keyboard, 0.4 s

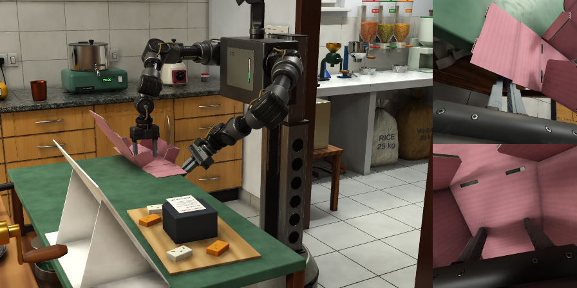R -287 603 2076, 0 100 0, 88 0 48, 70. L -126 632 1947, -73 68 -8, -46 -39 80, 10. Base. Camera 618, 0 26 97, 100 0 0

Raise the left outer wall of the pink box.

L> a2 r27 w3 i1 l1
